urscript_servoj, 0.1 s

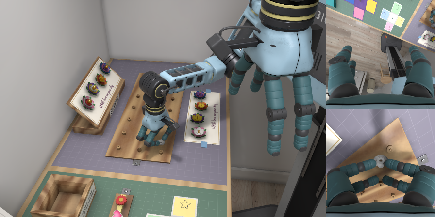R joints 10 16 -24 97 -161 99 171, 423 -181 14, 0 0 -100, 82 57 0, 14, tips 19 -15 109, 19 16 109, -19 11 107, -19 -11 107. L joints 140 63 -105 124 -54 103 -28, 330 221 440, 0 0 -100, 0 -100 0, 112, tips 19 66 131, 19 -66 131, -19 -66 131, -19 66 131. Torso joints 786. Base. Camera 534 523 715, -15 -77 -62, -98 20 -2
servoj([0.1715, 0.2838, -0.4105, 1.6981, -2.8097, 1.7341, 2.9759]) # right
rq_move(223) # right
set_thumb([0.019, -0.015, 0.109]) # right
set_index([0.019, 0.016, 0.109]) # right
set_middle([-0.019, 0.011, 0.107]) # right
set_ring([-0.019, -0.011, 0.107]) # right
servoj([2.4466, 1.1024, -1.8239, 2.1672, -0.9474, 1.7949, -0.4849]) # left
rq_move(0) # left
set_thumb([0.019, 0.066, 0.131]) # left
set_index([0.019, -0.066, 0.131]) # left
set_middle([-0.019, -0.066, 0.131]) # left
set_ring([-0.019, 0.066, 0.131]) # left
set_torso([0.786])
set_base([0.000, 0.000, 0.0000])

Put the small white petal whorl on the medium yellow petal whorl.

servoj([0.0932, 0.3751, -0.3921, 1.8510, -2.7500, 1.7756, 2.8855]) # right
rq_move(255) # right
set_thumb([0.019, -0.012, 0.107]) # right
set_index([0.019, 0.011, 0.107]) # right
servoj([2.4468, 1.1018, -1.8237, 2.1676, -0.9470, 1.7946, -0.4840]) # left
